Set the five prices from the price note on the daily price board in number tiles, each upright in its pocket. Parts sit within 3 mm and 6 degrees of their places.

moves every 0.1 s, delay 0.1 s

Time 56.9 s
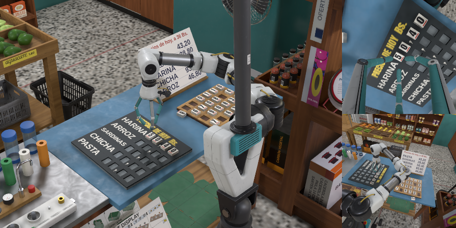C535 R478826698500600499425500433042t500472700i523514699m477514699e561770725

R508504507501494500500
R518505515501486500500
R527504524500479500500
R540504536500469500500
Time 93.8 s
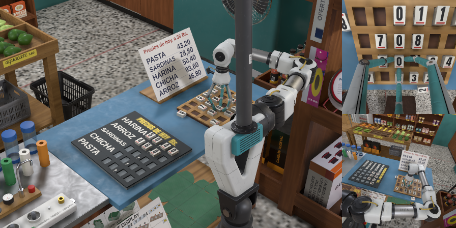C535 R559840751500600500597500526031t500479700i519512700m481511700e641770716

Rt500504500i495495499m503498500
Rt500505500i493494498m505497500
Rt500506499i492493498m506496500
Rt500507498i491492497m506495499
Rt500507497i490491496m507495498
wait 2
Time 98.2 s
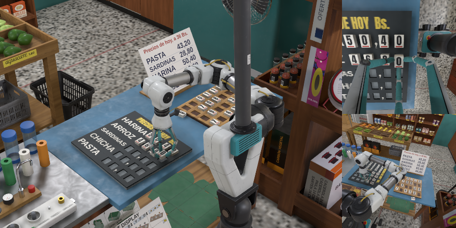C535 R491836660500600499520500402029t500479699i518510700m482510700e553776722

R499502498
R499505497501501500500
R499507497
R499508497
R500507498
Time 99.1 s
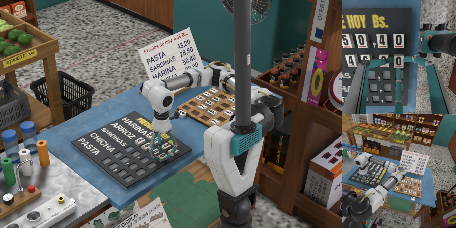C535 R491839660500600500520500402028t500478700i519509700m483509700e553777722

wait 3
Rt500501500i499500500m500500499
Rt500501500i500500501m501500500
Rt500499500i501500500m499500500
Rt500498499i501500499m499500500
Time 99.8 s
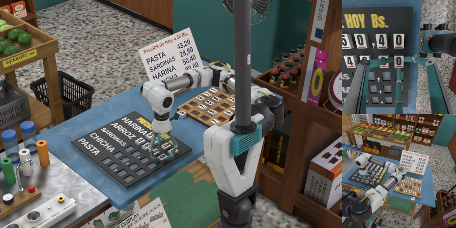C535 R491840660500600500520500402031t500478700i520511701m482510700e553778722

Rt500498500i502500499m498501500
Rt500497500i502501500m497502500
Rt500498500i502501500
Rm497502500
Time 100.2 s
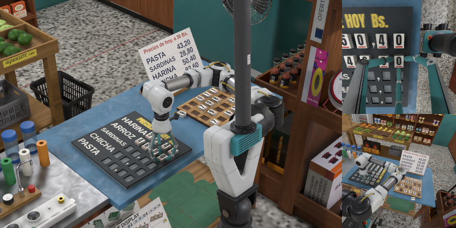C535 R491840660500600500520500402037t500475699i522512700m479512700e553778722

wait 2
R500498499
R499497499
R499494499
R499488499m500500499
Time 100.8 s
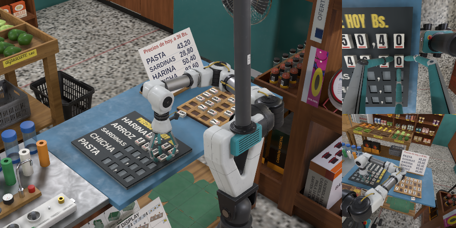C535 R491840660500600500520500402039t500474699i523512700m477513700e553778722

R502484501500499500500i499501500
R506483504500497500500m501500499
R513485511500494500500
R522488521500490500500
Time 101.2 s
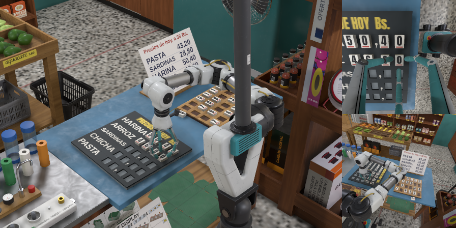C535 R492835661500600500522500402038t500474699i522513700m478513699e554775723

R533491533500484500500
R545494545500478499500
R553497553500474499500e584496518
R557498557500473499500e593496514
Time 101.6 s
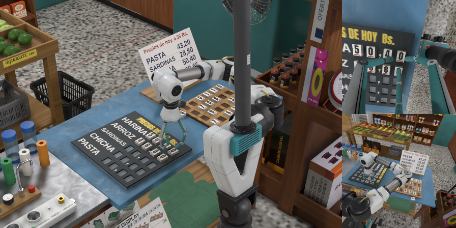C535 R504833674500600500542500409038t500474699i522513700m478513699e573774728

R559499558500472500500e596495506
R559499558500471500500
R559499559501471500500
R559499559501471499500
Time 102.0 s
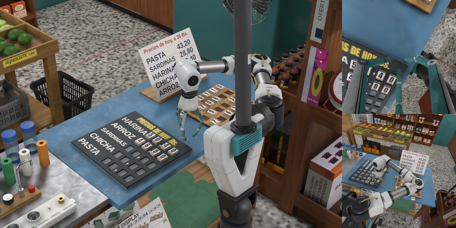C535 R521833690499600499564500423038t500474699i522513700m478513699e596773730

R559499559501471499500
R559499559501471499500
R559498559501471500500
R560498559501471500500
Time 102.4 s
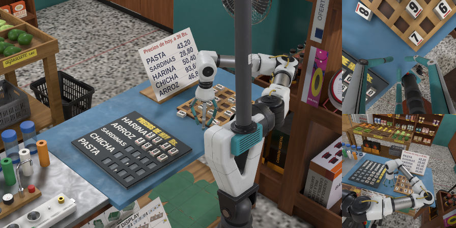C535 R539833709500600499585500447038t500474699i522513700m478513699e623772724

R560498559501471500500
R560499560501471499500
R559499560501471499500
R559499560501471499500
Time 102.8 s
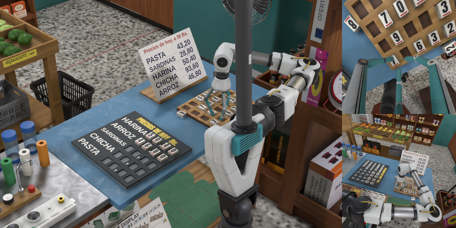C535 R561833730500600499598500479038t500474699i522513700m478513699e647769712

R558498558501471500500
R556498555501473500500
R550500548501476500500
R542501541501479500500
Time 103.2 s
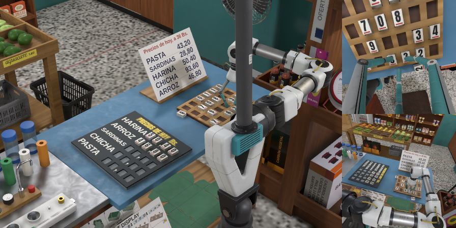C535 R579833748500600499600500509038t500474699i522513700m478513699e656767704

R532504531501484499500
R522505521501489499500
R513505512501493499500
hold
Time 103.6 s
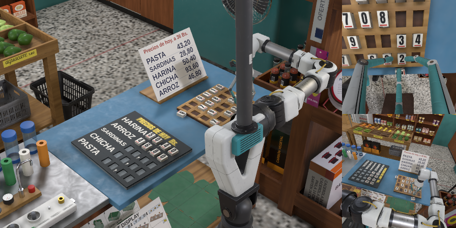C535 R587835757500600500597500523038t500474699i522513700m478513699e658766702

hold
R501499499500500500500
R500499499
hold
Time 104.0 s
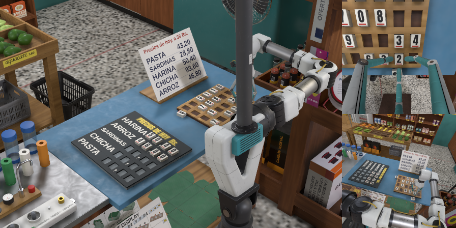C535 R588836758500600500597500525038t500474699i522513700m478513699e658766702

hold
R499504498t500499500i502501500m498501500
R499510498
R499513498500501500500
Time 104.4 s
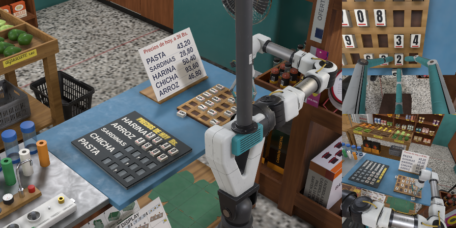C535 R588837758500600500597500525041t500473699i523514700m477513699e658766702

R499512498
R500507498
hold
R500500499
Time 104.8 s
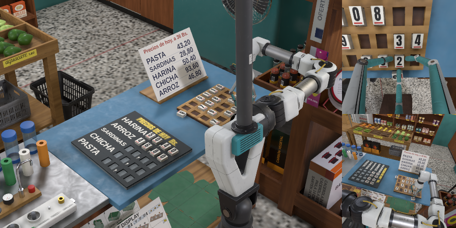C535 R588840758500600500597500524042t500473699i524514700m476514699e658767702

hold
hold
Rt500507500i493496500m507496500
hold
Ri495497500m505497500
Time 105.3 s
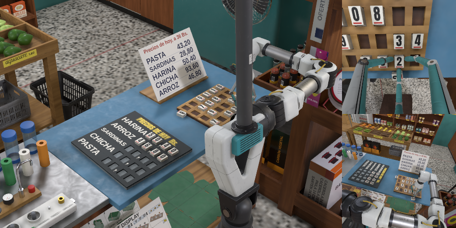C535 R588840758500600500597500524031t500478699i519512700m481511699e658767702

Rt500503500i497497499
Rt500504500i495496499m503498500
Rt500505500i493494498m504498500
Rt500506500i492493498m505497500
Rt500507499i491492497m506497499
Rt500507497i490491496m506496498
hold
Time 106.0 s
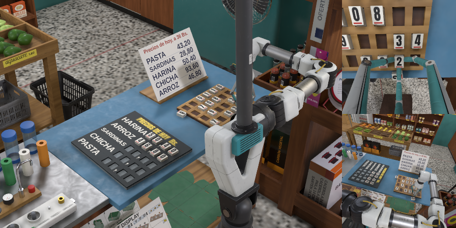C535 R588840758500600500597500524029t500480701i518511700m482510700e658767702

hold
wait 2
R500492498
R499485498
R495480496500501500500
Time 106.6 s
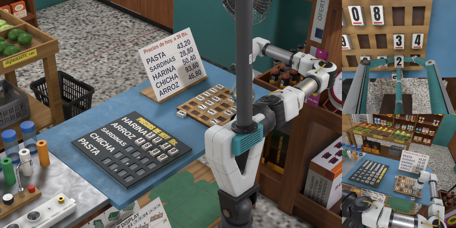C535 R588840758500600500597500524029t500479700i518510700m482510700e658767702

R489479492500503500500
R478483485500507500500
R466487478500512500500
R451492468500517500500
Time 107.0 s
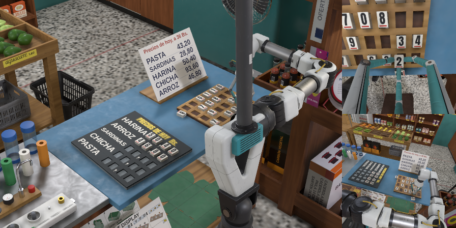C535 R584834755500600500598500520029t500479700i518510700m482510700e656767704

R439495461500521500500e472505524
R431497456500524500500e464504528
R427497454500525500500e458505530
R426498453500526500500e449506532
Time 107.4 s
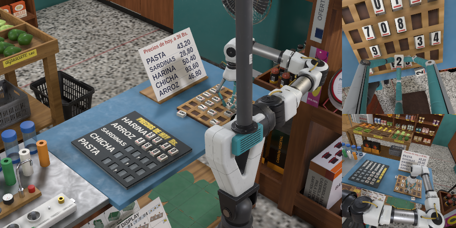C535 R565833744500600500600500497028t500479700i518510700m482510700e645769713

R426498452500526500500
R426499452500527500500
R427498453500527501500
R426499453500526501500
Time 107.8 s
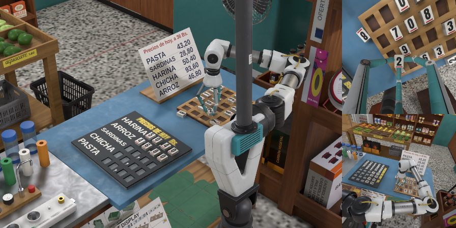C535 R545833732501600500596499473028t500479700i518510700m482510700e631770721

R427499453500526501500
R426499452500526500500e422504516
R426498452500526500500
R426498452500526500500
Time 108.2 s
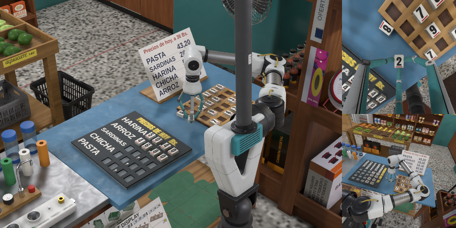C535 R518833716500600500583500444028t500479700i518510700m482510700e601773729

R427499452500526501500
R427499453500527501500
R427499453500526501500
R427498453500526501500
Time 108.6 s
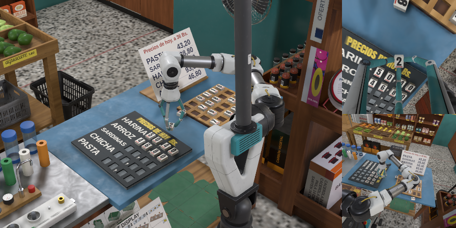C535 R495833702500600500563499423028t500479700i518510700m482510700e574774728

R427499453500526501500
R430499454500525501500
R435499457500523501500
R444501463500520501500
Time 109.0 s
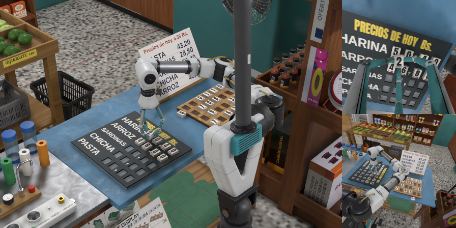C535 R472833688500600499540499408028t500479700i518510700m482510700e550774721

R454503470501517501500
R467506478501512501500
R479507485500508501500
R489506491
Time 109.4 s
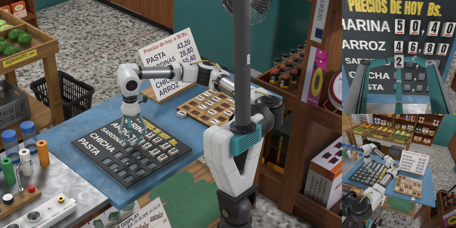C535 R457834679500600500523500403028t500479700i518510700m482510700e537774714

hold
hold
hold
R500499499501500500500
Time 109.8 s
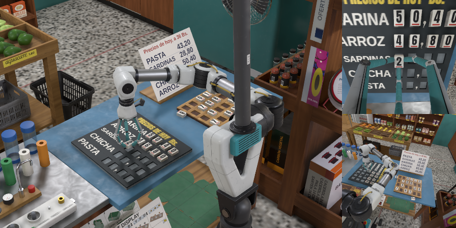C535 R455836677500600499520499402028t500479700i518510700m482510700e536775713

hold
R500500499
R500503499
R500506499
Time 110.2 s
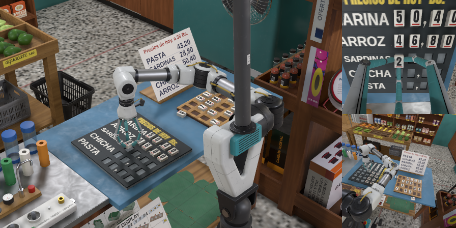C535 R455836678500600500520500402028t500479700i518510700m482510700e536774713

R500508499
R500508499
R500507499
R500506499
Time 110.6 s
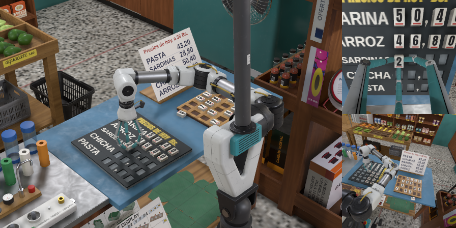C535 R455839678500600500520500402028t500479700i518510700m482510700e536776713

R500505499
R500505499
hold
hold
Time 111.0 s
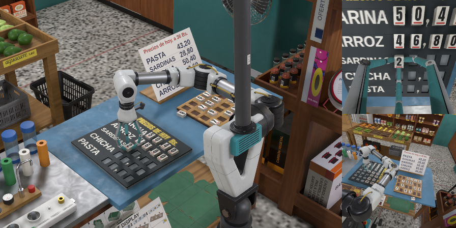C535 R455840678500600500520500402028t500479699i518511700m482510700e537777713

hold
Rt500501500i499499500m501500500
Rt500501500m501500500
R500499499t500499500i501500500m499500500
Ri501500500m499500500
R500498499t500498500i502500500m498501500
R500497499t500498500i502501500m498501500
R500491499t500495500i505502500m494503500
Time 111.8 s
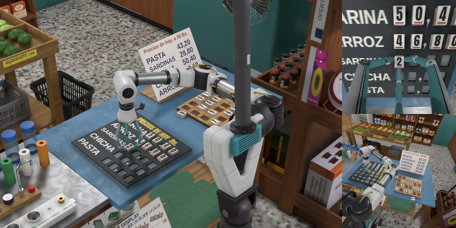C535 R455840678500600500520500402032t500478700i520512700m481511700e537777713

R500486499m496502500
R504482502500499500500i502501500
R509482506500496500500
R518485515500492500500
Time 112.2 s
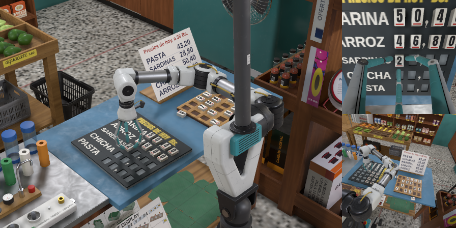C535 R456837678500600500521500402042t500473700i524514700m476513700e537775714

R528489525500487499500
R541493537500481499500
R552496547500476499500
R559497553500473500500
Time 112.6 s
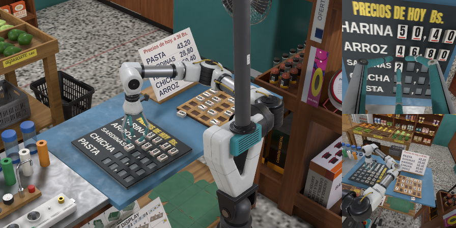C535 R465833687500600500535500406042t500473700i524514700m476513700e549773721

R562498555500472500500
R563499556500472500500
R563499556500472499500
R563499556500471499500
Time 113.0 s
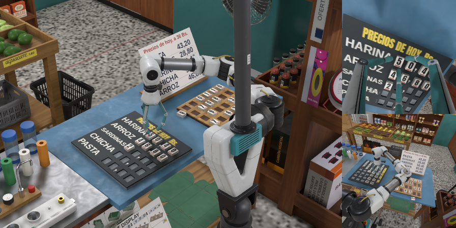C535 R484833704499600500561500421042t500473700i524514700m476513700e573774728

R562499555500471499500e572495508
R562499556500471499500
R562498556501471499500
R562498556501471500500
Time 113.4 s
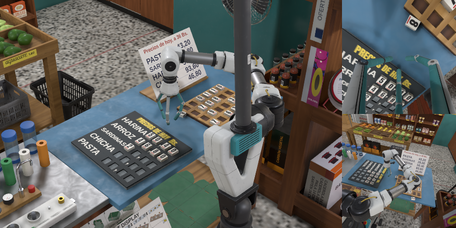C535 R504833722500600499583500444042t500473700i524514700m476513700e595772730

R562498556501471500500
R563499556500471500500
R563499556500471499500
R563499556500471499500
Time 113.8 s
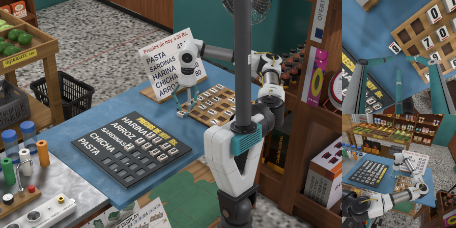C535 R524833740500600500596500472042t500473700i524514700m476513700e614772727

R562498555501472500500
R560498553501473500500
R556499550501474500500e532495488
R548501543501477499500
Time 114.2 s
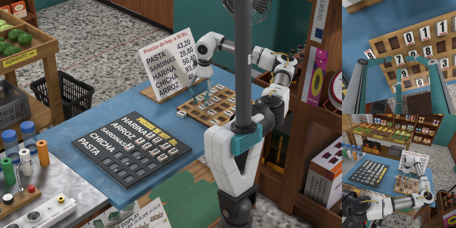C535 R544833758500600499600500502042t500473700i524514700m476513700e627771723

R539503535501481499500
R528504524501487500500
R518505515500492500500
R510504508500496500500
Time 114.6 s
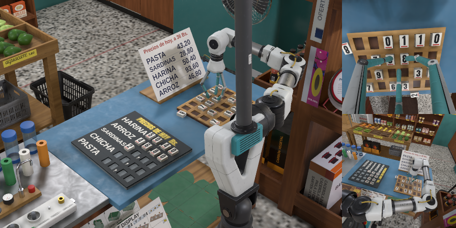C535 R556835769500600500598500522042t500473700i524514700m476513700e631770721

hold
hold
hold
R500499498
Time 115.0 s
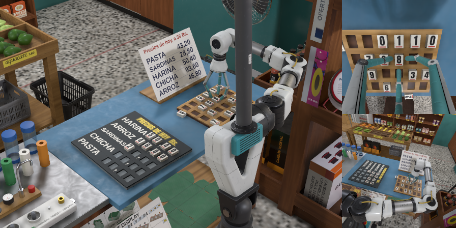C535 R558836771500600500597500524042t500473700i524514700m476513700e631770721

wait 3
R501504498500499500500
R501509498
R501512498
R500511498
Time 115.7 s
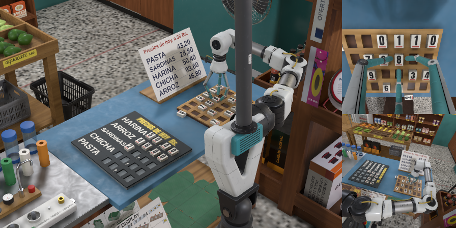C535 R558837771500600499597500525042t500473700i524514700m476513700e632770721

R500507499
hold
hold
hold
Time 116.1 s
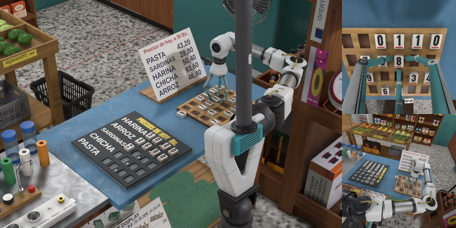C535 R558840771500600499597500525042t500473700i524514700m476513700e632771720

hold
Rt500507500i493496500m507497500
hold
hold
Rt500503499i497498499m502499499
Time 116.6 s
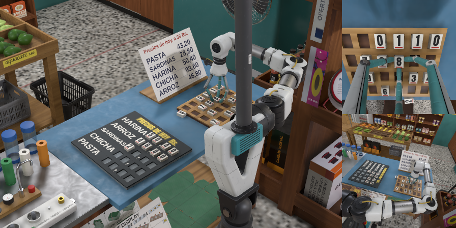C535 R558840771500600499597500525031t500478700i519512700m481511700e632771720

Rt500505499i495496498m503498498
Rt500506498i493495497m504497497
Rt500507499i492493497m505496498
Rt500508499i491492497m506495498
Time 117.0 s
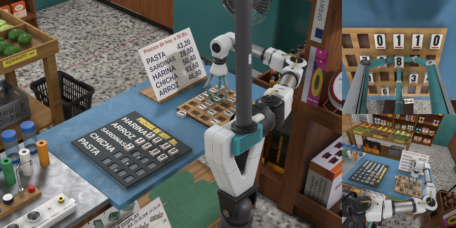C535 R558840771500600499597500525029t500479700i518511700m482510699e632771720

Ri490491497m507495499
hold
hold
hold
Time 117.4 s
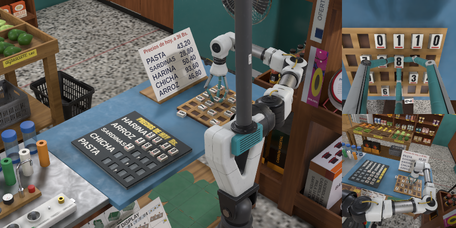C535 R558840771500600499597500525029t500479700i518511700m482510700e632771720

R500492498
R499485498
R496480494501502500500
R491480490501504500500
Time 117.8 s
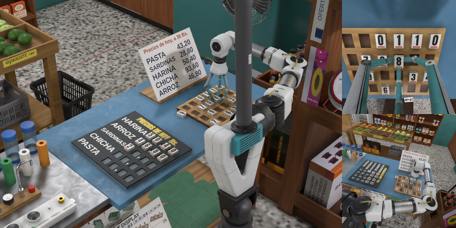C535 R558837770500600500597500525029t500479700i518511700m482510700e632771720

R483483480500508500500
R473486470500513500500
R461491457500519500500
R452495447500524500500
